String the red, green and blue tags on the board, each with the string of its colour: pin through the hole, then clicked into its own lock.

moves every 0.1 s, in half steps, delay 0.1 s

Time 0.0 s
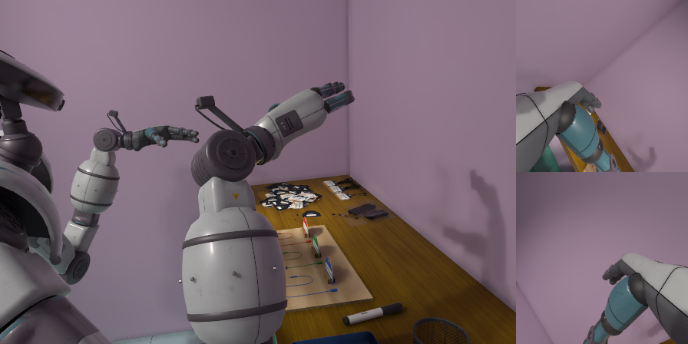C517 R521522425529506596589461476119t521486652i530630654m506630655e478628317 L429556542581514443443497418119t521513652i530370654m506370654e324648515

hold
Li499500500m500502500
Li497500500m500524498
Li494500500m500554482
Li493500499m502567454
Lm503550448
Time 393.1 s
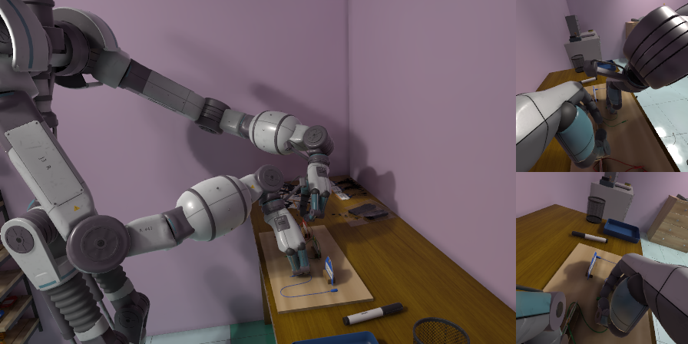C517 R520631457528595511504510401000t524547633i528569635m509555591e408584414 L524613487463593490475500597003t524459633i527425635m509446593e454544585

Rt501506497m500500496
Ri501494498m500500496
hold
Rt501508496i501493497m500500496
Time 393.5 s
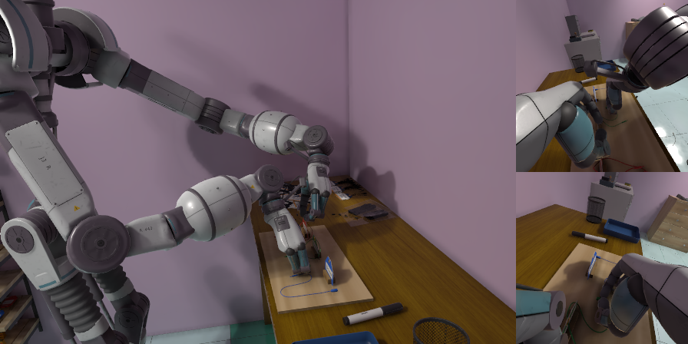C517 R520631457528595511504510401000t525547633i528569635m509554586e408584414 L524613487464593490475500597003t524459633i527425635m509446593e454544585

hold
Rt501509496i501492496m500500496
hold
Rm500501497
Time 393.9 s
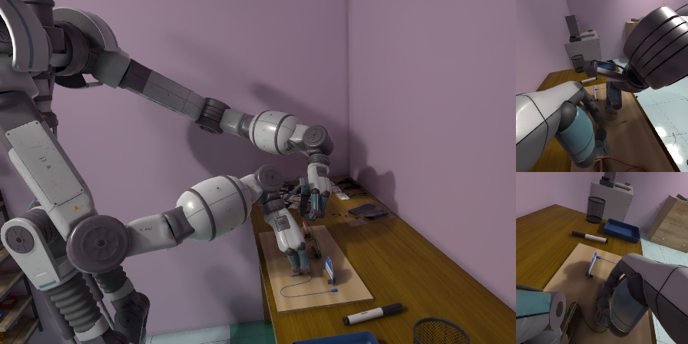C517 R520631457528595511504510401000t524547633i527568635m509554582e408584414 L524613487463593490475500597003t524459633i527425635m509446593e454544585

R498502501
R494498501 L499502498
R482494500 L490506490498496496500e493500513
R470492503500504500500t501507496i502493497m500501499 L477512478499490494500
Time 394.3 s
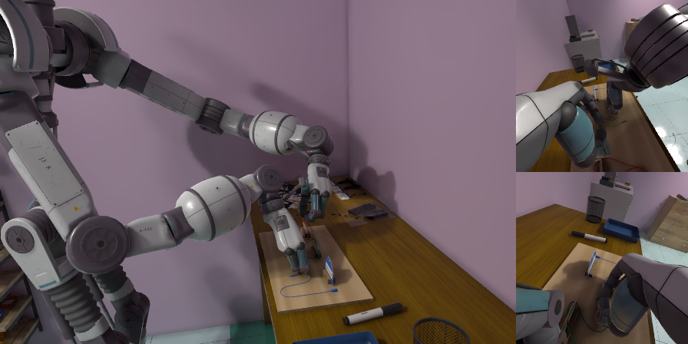C517 R520631457528595511504510401000t524548633i527569635m509555580e407584413 L524613487463593490475500597003t524459633i527425635m509446593e454544585

R458492502500506500500t501505498i501496498e477508492 L462522466497482490500
R452496503501506502500t500504498e475508491 L451528458496478488500
R460498501t500505497i500495497 L452534460494480489500
R472500503498504501500t501506497 L462538463495484491500
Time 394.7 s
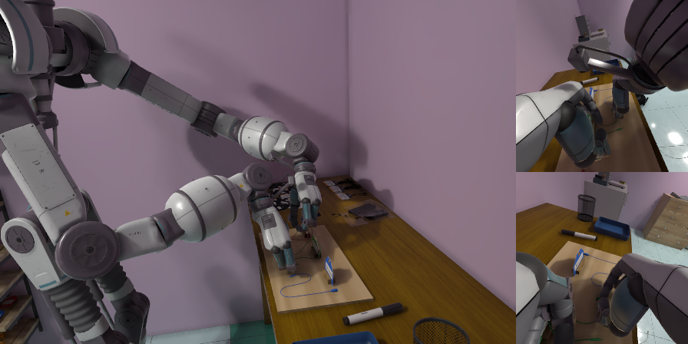C517 R512630457529595510501511401000t524548633i528569636m509556579e403586411 L518617480470594486465503594003t524459633i527425635m509446593e449547591

R487502500t501505497 L473548471
R496502502t501504498i501496498 L484546479
R502500499501500502500m500499500 L493536488
R500502500 L494530492
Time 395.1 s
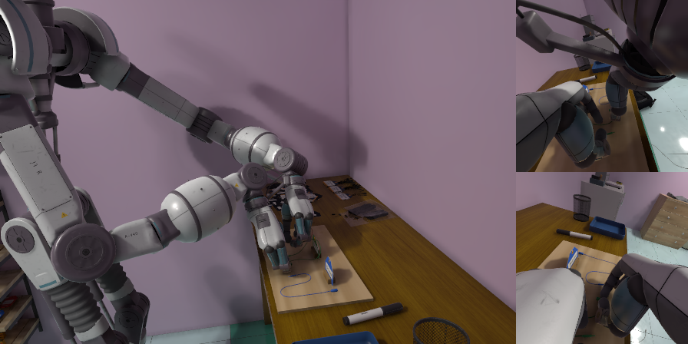C517 R508629457529595509499510400000t524548633i527568635m509556579e400587411 L512625473475595482459507591003t524459633i527425635m509446593e444553590

Rm500499501 L495516496
hold
hold
hold
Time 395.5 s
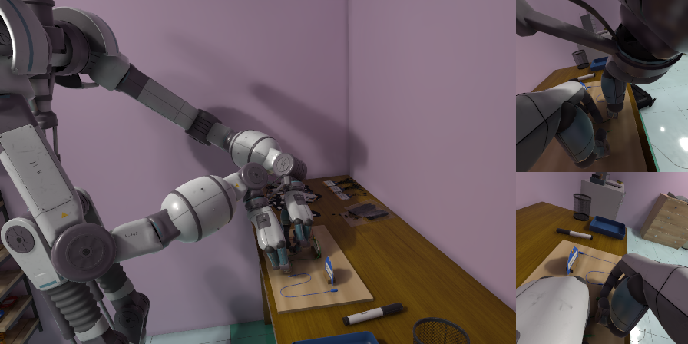C517 R508629457528596510499510401000t524548633i528568636m509555580e400586411 L511629472475595482459507591003t524459633i527425635m509446593e443554589

L497510499500498500500
L496518497500496500500
L496522497
L496520497500498500500
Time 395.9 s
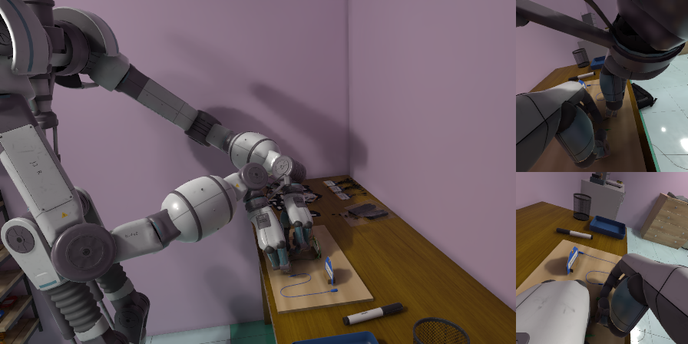C517 R508630457528596510499510401000t524548633i528568636m509555580e400586412 L511632472476595481457507590003t524459633i527425635m509446593e443555588

L497516499
L498512501
hold
L500508500
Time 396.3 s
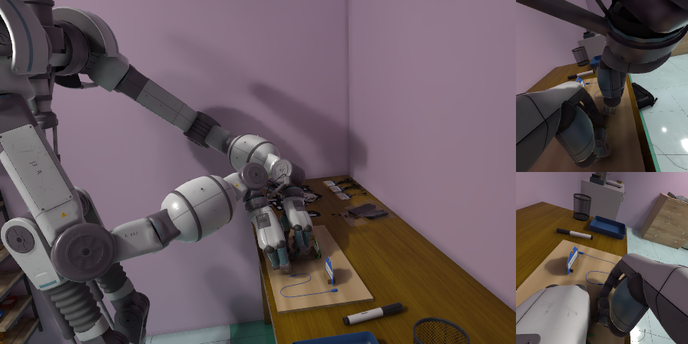C517 R508629457528596510499510401000t524548633i528568636m509555580e400586412 L510634472476595481457507590003t525458632i527425635m509446593e442557587

Lt499501501
Lt499501502
Li500502500
Lt499497501i500505500
Lt499496501
Li500505500
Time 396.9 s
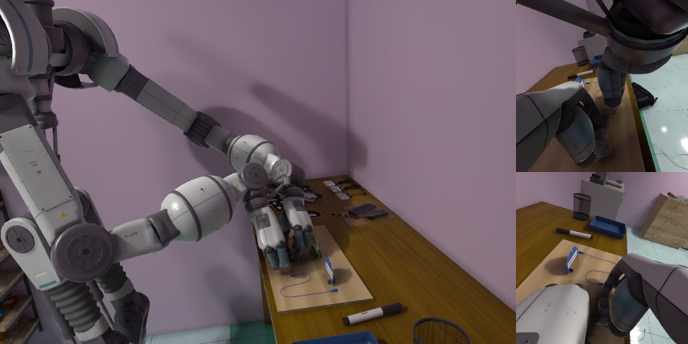C517 R508630457528596510499510401000t524548633i528568636m509555580e400587412 L510634472476595482457506590000t525457632i527428636m509446593e442556587

Lt499497501i500505500
Lt499498501i500505500
Lt499498501i500504500
Lt499497501i500502500
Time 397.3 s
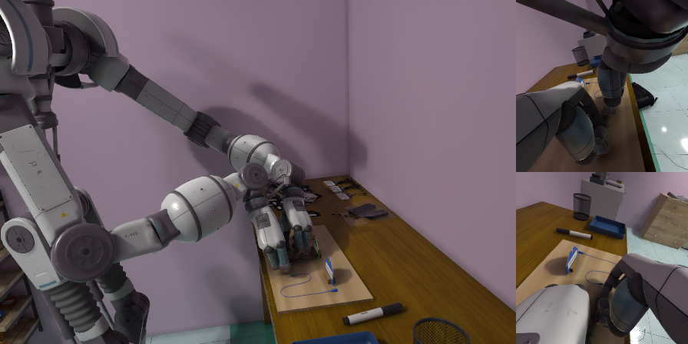C517 R508630457528596510499510401000t524548633i528568636m509555580e400587412 L510634472476595482457506590000t525454632i527433636m509446593e442557587

Lt499497501
Lt499497501
Lt499497500
Lt500499499i501504498m500500499
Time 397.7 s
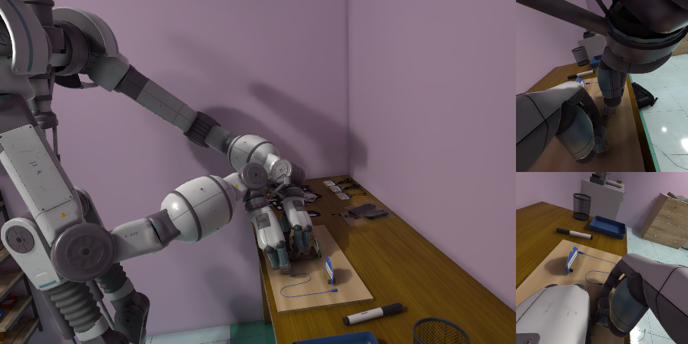C517 R508630457528596510499510401000t524548633i528568636m509555580e400587412 L510634472476595481457507590000t525451633i527434636m509446593e442557587

Lt500496498i501507496m500500496
Lt501494497i502509495
Lm500500496
Lm500500496
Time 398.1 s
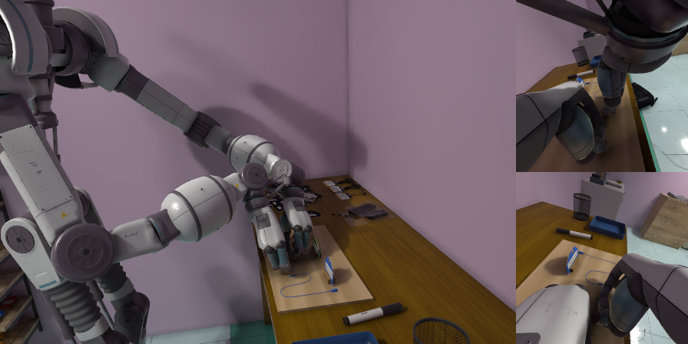C517 R508630457528596510499510401000t524548633i528568636m509555580e400587412 L510634472476595481457507590000t525452632i528434636m509446590e442557587

Lt500493497m500500496
Lm500500496
hold
L500504500m500500496
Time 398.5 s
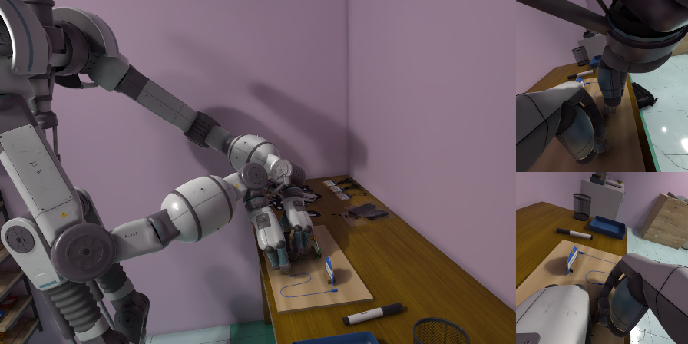C517 R508630457528596510499510401000t524548633i528568636m509555580e400587412 L511634472476595481457507590000t525451632i528435636m509446584e442557587

L502502499
L504498498497504499500m500500496
L505496497495512498500
L506498499492520498500t500494498i501507496m500499498
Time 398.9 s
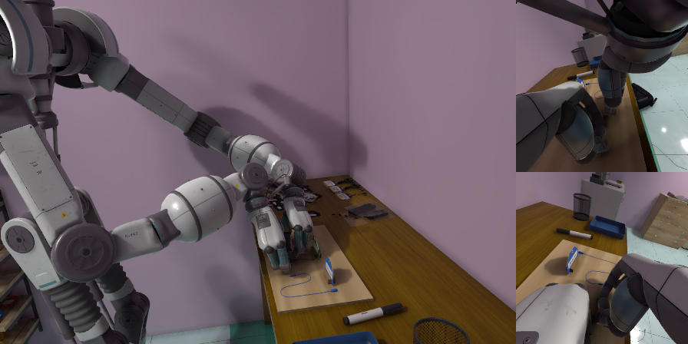C517 R508630457528596510499510401000t524548633i528568636m509555580e400587411 L511634471476595481459508591000t525451633i528435636m509446580e442557587

L505500497489526497500t500497499i501505497
L501502497489526497500t500496498i501506496m500499499
L502500499492520498500t500495497i501507496e508500482
L503500501496510497500t500494497
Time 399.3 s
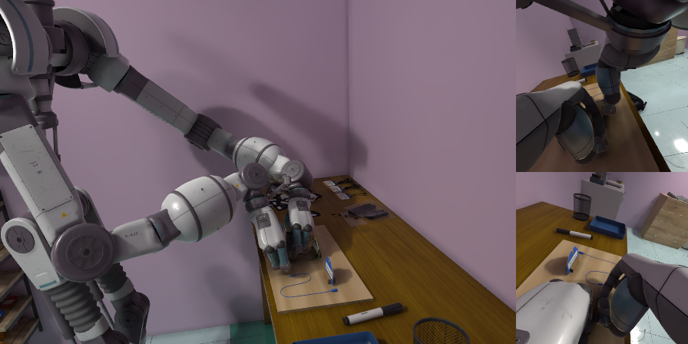C517 R508630457528596510499510401000t524548633i528568636m509555580e400587411 L512633471475594478475515596000t525452633i528435636m509444579e443558582

L502500499t500495497
Lt500497499i500504498
hold
L500500500501500502500m500500501
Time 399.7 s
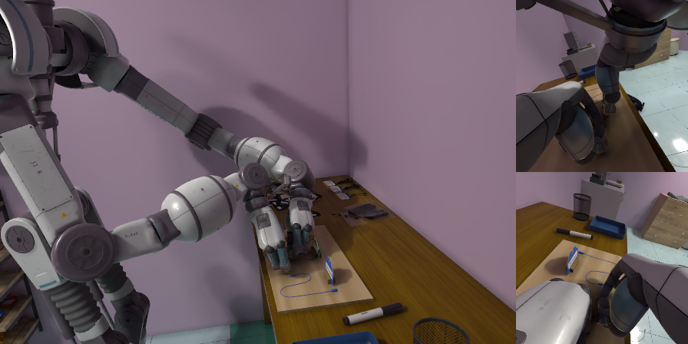C517 R508630457528596510499510401000t524548633i528568636m509555580e400587411 L512633471475594478478517596000t524452633i528435636m509444578e444558581

L497502499506500506500
L495506498509500509500
L495506498513498511500
L496506500515498510500
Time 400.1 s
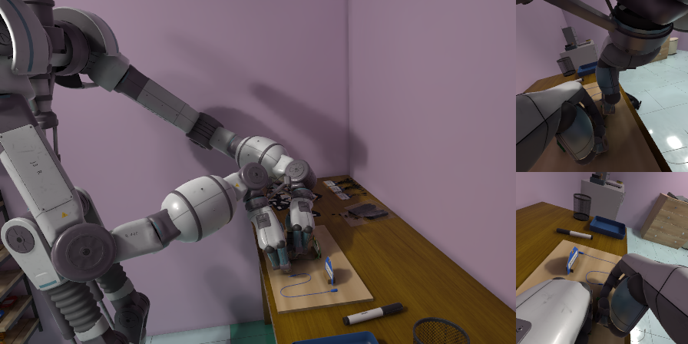C517 R508629457528596510499510401000t524548633i528568636m509555580e400586412 L511633471471594482477511597000t524452633i528435636m509444579e445557580

hold
Li501505497
Lt500496498
Li501506496
Li501505497
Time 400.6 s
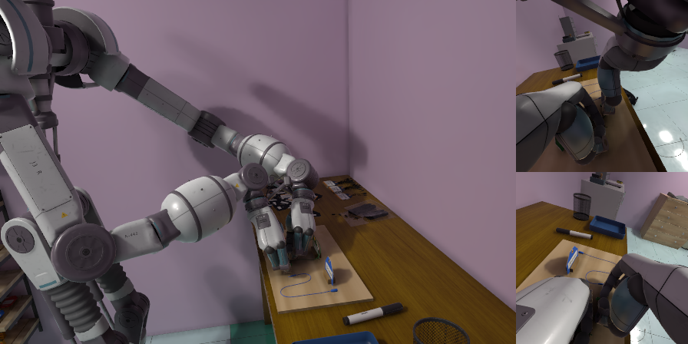C517 R508630457528596510499510401000t524548633i528568636m509555580e400587412 L511634471467594487476505597000t524452633i528435636m509444579e448555579

Lt500499499i500502499
Lt500501500i500500501
Li500499500
Lt500502501i500499500
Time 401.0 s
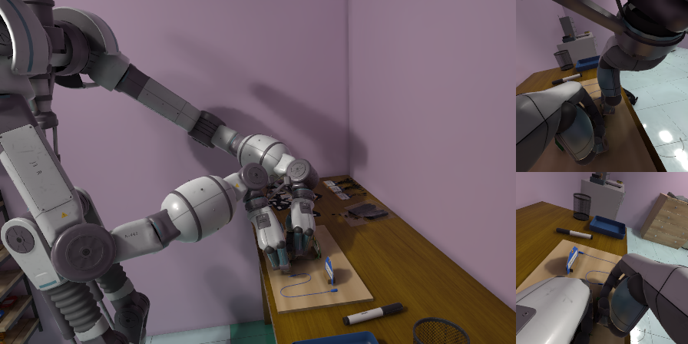C517 R508630457528596510499510401000t524548633i528568636m509555580e400587412 L511634471467594487476505597000t524452632i528435636m509444579e448555579

Li500498500
Lt500505501i499497500
Lt500510502i499492500m500501504
Lt500512502i499491500m500501508
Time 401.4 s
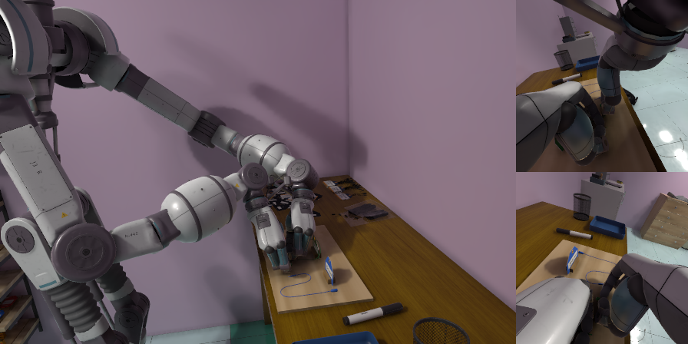C517 R508630457528596510499510401000t524548633i528568636m509555580e400587412 L511634471467594487476505597000t524452632i527433636m509444579e448555579

Lt499511502i499494500m500502509
Lt499509502m500500508
Lm499500506
hold
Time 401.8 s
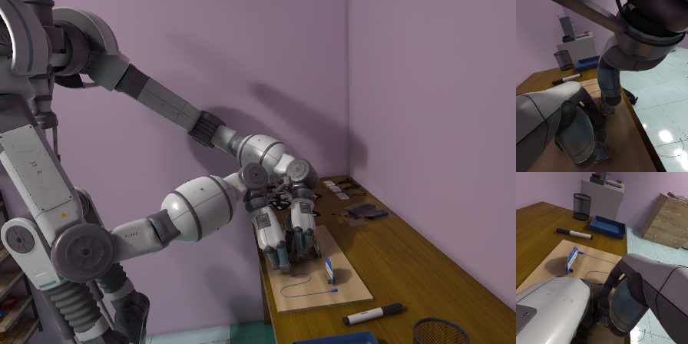C517 R508630457528596510499510401000t524548633i528568636m509555580e400587411 L511634471467594487476505597006t525462632i526424636m509446589e448555579

hold
Lm500500501
L501502502
L504500503t498503502
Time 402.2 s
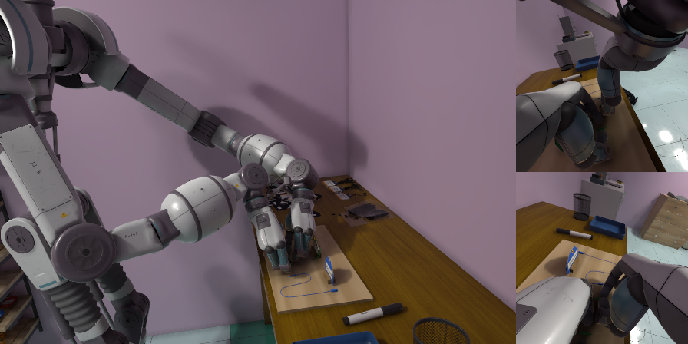C517 R508630457528596510499510401000t524548633i528568636m509555580e400587412 L511634471467594487476505597007t525463632i526424636m508446592e448555579

L508500502i500501499
L508500502t498501501
L505500502t498500501
Lt498499501
